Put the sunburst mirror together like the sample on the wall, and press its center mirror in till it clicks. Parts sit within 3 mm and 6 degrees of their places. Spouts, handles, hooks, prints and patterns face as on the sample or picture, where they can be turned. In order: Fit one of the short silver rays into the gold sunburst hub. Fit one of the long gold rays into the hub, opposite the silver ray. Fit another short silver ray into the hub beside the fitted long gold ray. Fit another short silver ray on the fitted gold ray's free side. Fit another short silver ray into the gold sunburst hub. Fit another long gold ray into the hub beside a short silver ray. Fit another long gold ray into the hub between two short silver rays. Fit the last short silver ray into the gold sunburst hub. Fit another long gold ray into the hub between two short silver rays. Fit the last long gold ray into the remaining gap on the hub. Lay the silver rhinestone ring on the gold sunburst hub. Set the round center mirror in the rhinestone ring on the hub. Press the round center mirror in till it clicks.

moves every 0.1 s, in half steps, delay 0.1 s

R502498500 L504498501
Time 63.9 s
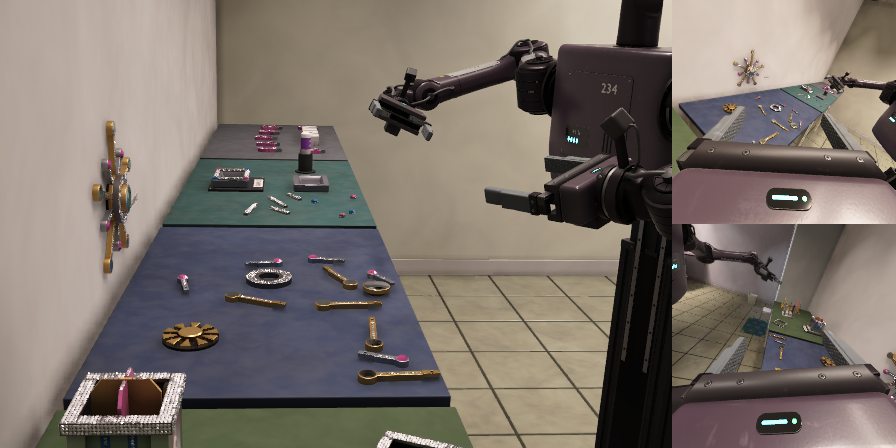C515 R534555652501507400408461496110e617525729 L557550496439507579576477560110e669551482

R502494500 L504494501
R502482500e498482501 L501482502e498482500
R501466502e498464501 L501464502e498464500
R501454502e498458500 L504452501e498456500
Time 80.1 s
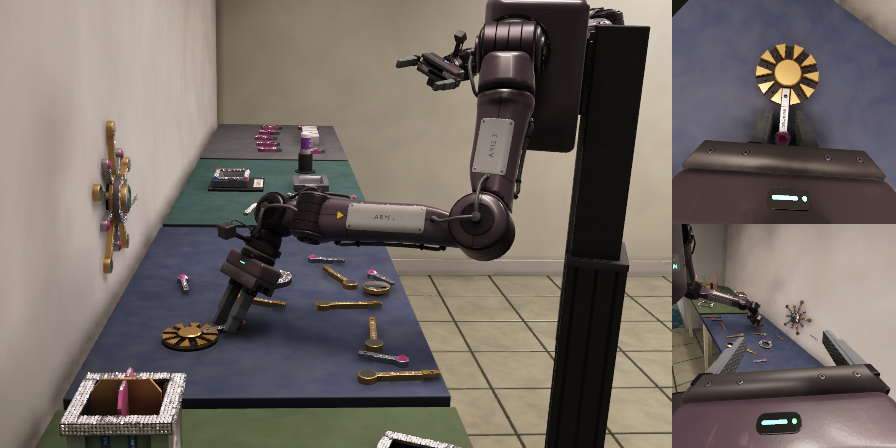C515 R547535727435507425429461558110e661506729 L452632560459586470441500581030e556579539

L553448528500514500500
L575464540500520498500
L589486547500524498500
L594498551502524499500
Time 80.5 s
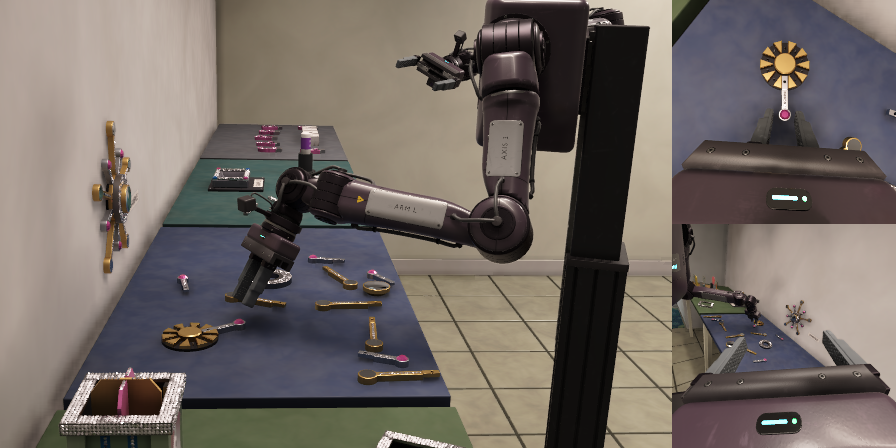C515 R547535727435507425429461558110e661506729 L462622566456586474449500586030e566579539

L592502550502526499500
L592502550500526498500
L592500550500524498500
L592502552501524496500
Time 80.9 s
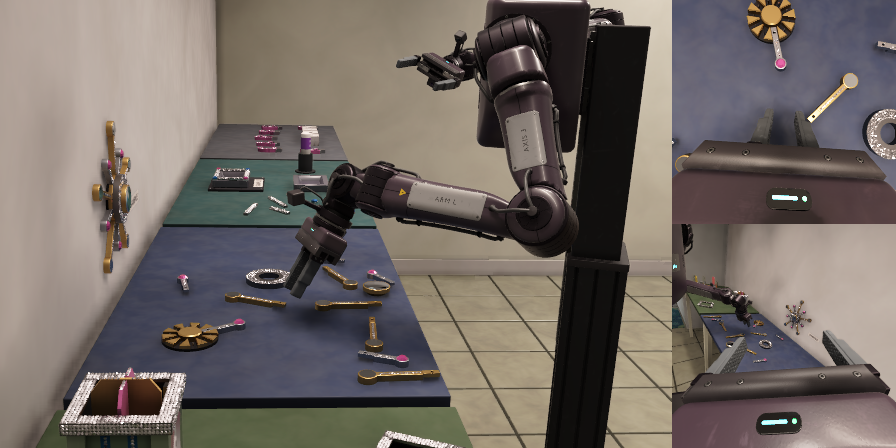C515 R547535728435507425429461558110e661506729 L483621577453587484467500594030e577572528

L588504551501524496500
L572506541500520498500
L553508528502516499500
L543510525502512499500
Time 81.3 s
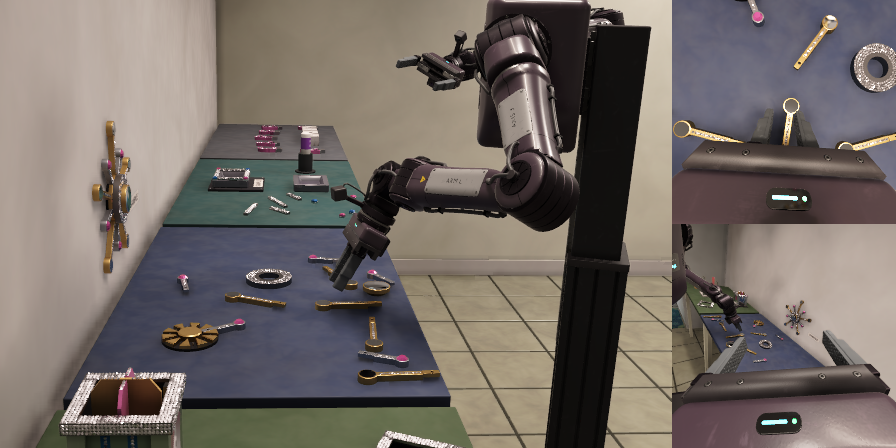C515 R547535728435507425429461558110e660506729 L501622588452588492484500599030e566557513

L540514520500510498500
L525524508
L512530501500502500500
L505520497
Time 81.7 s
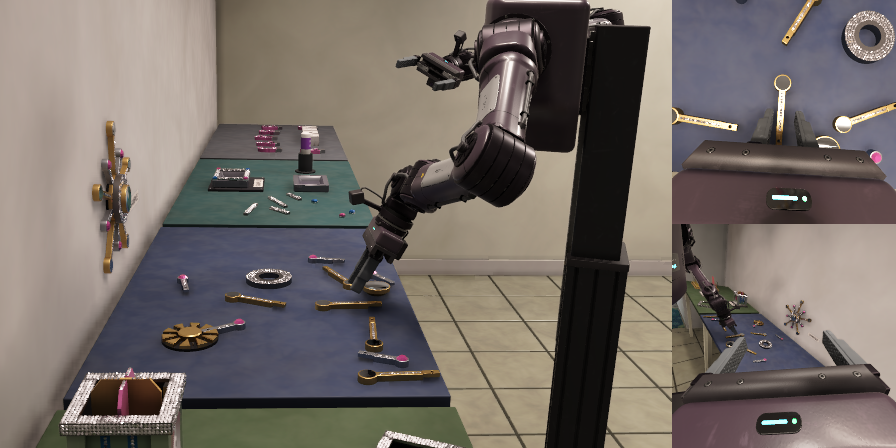C515 R547535728435507425429461558110e660506729 L509625593453588496491500600030e551548510

hold
hold
hold
hold
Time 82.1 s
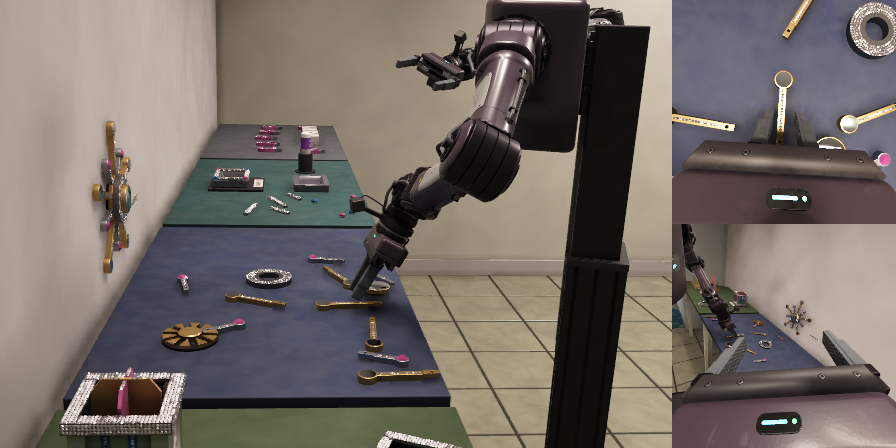C515 R547535727435507425429461558110e661506729 L509628592453588496492500600030e548547511

L502502500
L499510498
L496518493500498500500e505508503
L496518493
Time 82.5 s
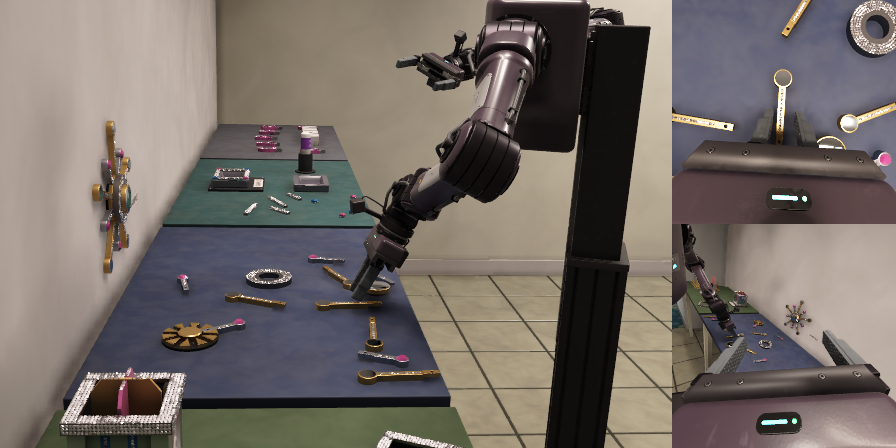C515 R547535728435507425429461558110e661506729 L509629592453588496492500600030e548548511

L497516495500498500470
L499512498
L500508498
hold
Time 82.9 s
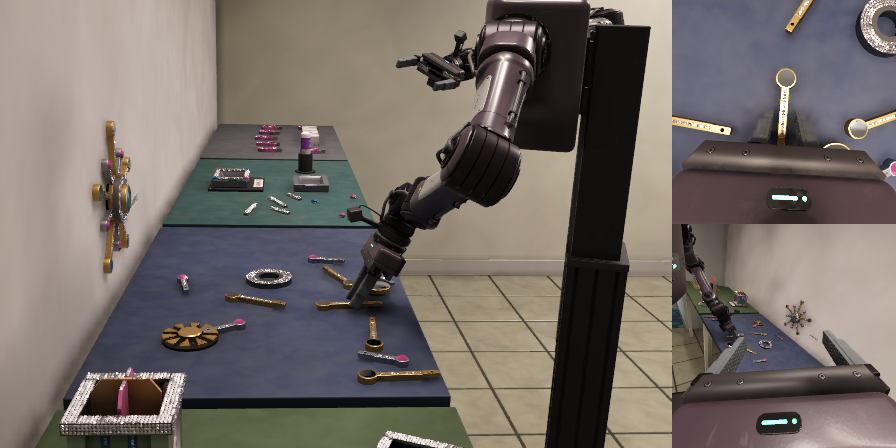C515 R547535727435507425429461558110e660505729 L508633592453588495490500600030e548549512

hold
hold
hold
hold
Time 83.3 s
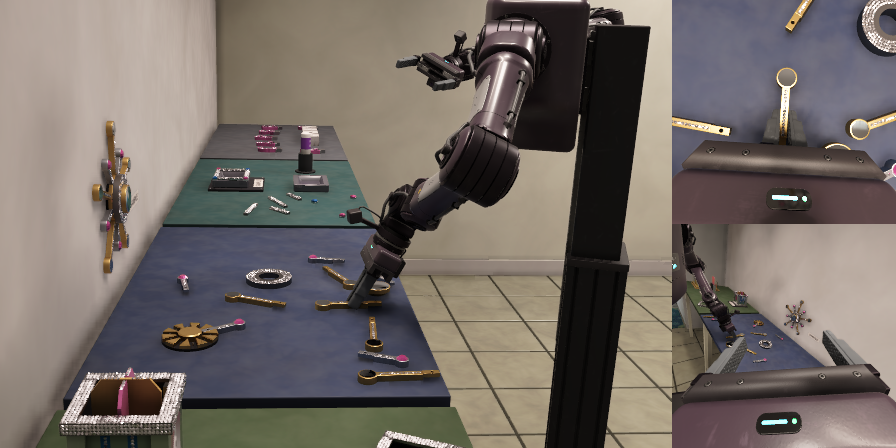C515 R547535727435507425429461558110e660505729 L508633592453588495490500600010e548549512

hold
L502480499
L500462500
L493460496
L482462489500496500500
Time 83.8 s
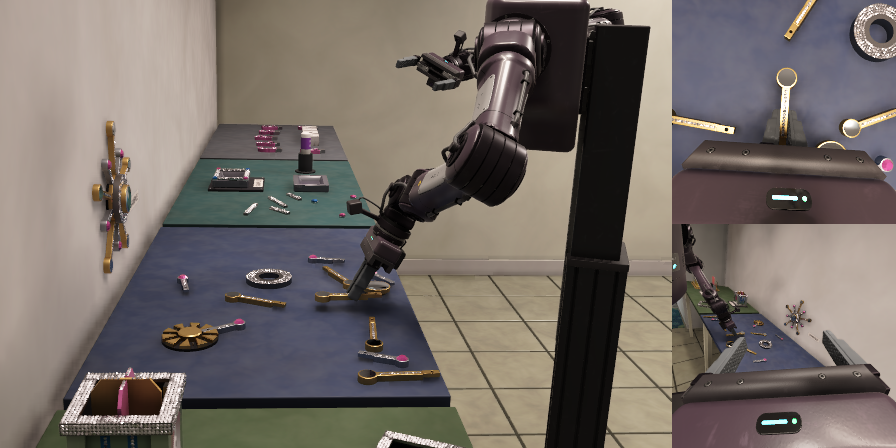C515 R547535727435507425429461558110e660505729 L508628592453588495490500600010e550549511

L477462484
L472462481500496500500
L447472466500490502500
L421484447500484502500e586584584
